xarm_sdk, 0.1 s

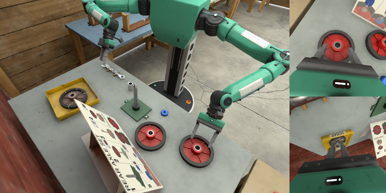R 550 -228 164, 62 10 -78, 12 97 23, 18. L 648 488 68, 70 4 -71, 6 -100 1, 72. Base. Camera 1113 488 764, -56 -39 -73, -59 81 2
right.set_servo_cartesian([550.0, -227.6, 163.8, 163.7, 35.7, 163.0])
right.set_gripper_position(140)
left.set_servo_cartesian([647.9, 488.3, 67.8, 179.4, -44.5, 4.0])
left.set_gripper_position(560)
base.move(0.0, 0.0, 0.0)

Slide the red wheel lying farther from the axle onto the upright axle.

right.set_servo_cartesian([549.8, -227.6, 163.9, 163.6, 35.7, 162.9])
right.set_gripper_position(1)
left.set_servo_cartesian([649.1, 485.7, 67.5, 179.4, -44.5, 4.0])
